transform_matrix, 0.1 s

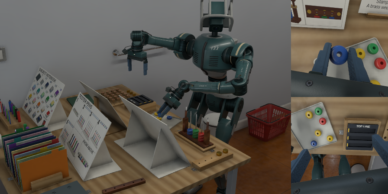R 544 -202 306, -1 0 -100, 0 -100 0, 110. L 582 5 103, 64 -32 -70, -44 -90 1, 30. Base. Camera 2068 1184 994, -70 -61 -38, -65 76 -1
right matrix: 1.000 0.000 -0.006 0.544 0.000 -1.000 0.003 -0.202 -0.006 -0.003 -1.000 0.306; gripper: 0.110
left matrix: 0.629 -0.445 0.637 0.582 -0.306 -0.896 -0.323 0.005 0.714 0.008 -0.700 0.103; gripper: 0.030
base: 0.000 0.000 0.000

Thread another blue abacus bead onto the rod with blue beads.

left matrix: 0.634 -0.431 0.642 0.588 -0.297 -0.902 -0.312 0.041 0.714 0.007 -0.701 0.143; gripper: 0.025
